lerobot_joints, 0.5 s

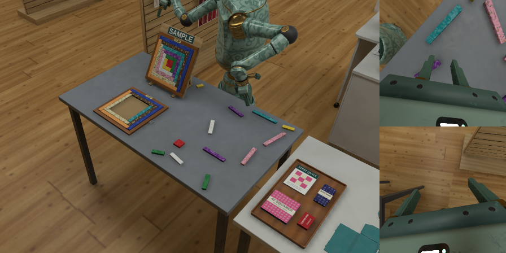R joints 60 -5 56 100 96 129 91, 492 -516 154, 33 -19 -93, -43 -90 3, 110. L joints 74 136 -102 131 106 -91 12, 50 545 115, -32 7 -95, 22 98 0, 38. Torso joints 333. Base. Camera 481 2049 1313, -6 -74 -67, -100 8 0
{"right_j1.pos": 60.2, "right_j2.pos": -5.1, "right_j3.pos": 55.7, "right_j4.pos": 99.8, "right_j5.pos": 95.7, "right_j6.pos": 129.5, "right_j7.pos": 91.2, "right_grip.pos": 100, "left_j1.pos": 74.0, "left_j2.pos": 135.5, "left_j3.pos": -101.7, "left_j4.pos": 130.7, "left_j5.pos": 105.6, "left_j6.pos": -91.1, "left_j7.pos": 11.7, "left_grip.pos": 35, "t1.pos": 332.8, "forward.pos": 0.0, "left.pos": 0.0, "turn_left.pos": 0.0}

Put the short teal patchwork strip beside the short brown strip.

{"right_j1.pos": 60.3, "right_j2.pos": -5.2, "right_j3.pos": 55.6, "right_j4.pos": 99.8, "right_j5.pos": 95.6, "right_j6.pos": 129.5, "right_j7.pos": 91.2, "right_grip.pos": 100, "left_j1.pos": 67.5, "left_j2.pos": 140.0, "left_j3.pos": -124.0, "left_j4.pos": 136.0, "left_j5.pos": 62.0, "left_j6.pos": -73.5, "left_j7.pos": -6.5, "left_grip.pos": 35, "t1.pos": 332.7, "forward.pos": 0.1, "left.pos": -0.2, "turn_left.pos": 0.0}
